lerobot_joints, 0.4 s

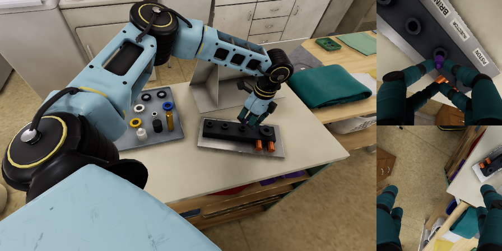R joints 138 7 -138 36 -33 110 108, 541 -179 488, 0 0 -100, 0 100 0, 112, tips 19 -66 131, 19 66 131, -19 66 131, -19 -66 131. L joints 99 35 -115 83 -79 73 39, 532 190 109, -2 1 -100, 99 -10 -2, 8, tips 19 11 130, 19 -13 131, -19 -6 128, -19 6 128. Torso joints 785. Base. Head 46 52. Camera 107 55 598, 42 44 -79, 72 -69 0
{"right_j1.pos": 138.3, "right_j2.pos": 7.0, "right_j3.pos": -138.3, "right_j4.pos": 36.1, "right_j5.pos": -32.9, "right_j6.pos": 109.9, "right_j7.pos": 108.0, "right_grip.pos": 100, "right_thumb_x.pos": 18.6, "right_thumb_y.pos": -65.8, "right_thumb_z.pos": 131.2, "right_index_x.pos": 18.6, "right_index_y.pos": 65.7, "right_index_z.pos": 131.2, "right_middle_x.pos": -18.6, "right_middle_y.pos": 65.7, "right_middle_z.pos": 131.2, "right_ring_x.pos": -18.6, "right_ring_y.pos": -65.7, "right_ring_z.pos": 131.2, "left_j1.pos": 99.4, "left_j2.pos": 35.2, "left_j3.pos": -114.8, "left_j4.pos": 83.3, "left_j5.pos": -79.1, "left_j6.pos": 72.9, "left_j7.pos": 38.6, "left_grip.pos": 7, "left_thumb_x.pos": 18.6, "left_thumb_y.pos": 10.9, "left_thumb_z.pos": 130.4, "left_index_x.pos": 18.6, "left_index_y.pos": -13.2, "left_index_z.pos": 130.7, "left_middle_x.pos": -18.6, "left_middle_y.pos": -5.6, "left_middle_z.pos": 128.1, "left_ring_x.pos": -18.6, "left_ring_y.pos": 6.1, "left_ring_z.pos": 127.9, "t1.pos": 785.4, "forward.pos": 0.0, "left.pos": 0.0, "turn_left.pos": 0.0, "pan.pos": 46.2, "tilt.pos": 52.0}

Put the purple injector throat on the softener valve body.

{"right_j1.pos": 138.4, "right_j2.pos": 7.1, "right_j3.pos": -138.3, "right_j4.pos": 36.3, "right_j5.pos": -32.9, "right_j6.pos": 109.9, "right_j7.pos": 108.0, "right_grip.pos": 100, "right_thumb_x.pos": 18.6, "right_thumb_y.pos": -65.8, "right_thumb_z.pos": 131.2, "right_index_x.pos": 18.6, "right_index_y.pos": 65.7, "right_index_z.pos": 131.2, "right_middle_x.pos": -18.6, "right_middle_y.pos": 65.7, "right_middle_z.pos": 131.2, "right_ring_x.pos": -18.6, "right_ring_y.pos": -65.7, "right_ring_z.pos": 131.2, "left_j1.pos": 95.9, "left_j2.pos": 33.9, "left_j3.pos": -115.6, "left_j4.pos": 80.7, "left_j5.pos": -80.3, "left_j6.pos": 70.3, "left_j7.pos": 37.9, "left_grip.pos": 0, "left_thumb_x.pos": 18.6, "left_thumb_y.pos": 1.2, "left_thumb_z.pos": 126.7, "left_index_x.pos": 18.6, "left_index_y.pos": 2.3, "left_index_z.pos": 124.1, "left_middle_x.pos": -18.6, "left_middle_y.pos": 1.8, "left_middle_z.pos": 124.5, "left_ring_x.pos": -18.6, "left_ring_y.pos": -1.5, "left_ring_z.pos": 124.2, "t1.pos": 785.5, "forward.pos": 0.1, "left.pos": -0.1, "turn_left.pos": 0.0, "pan.pos": 46.1, "tilt.pos": 52.0}
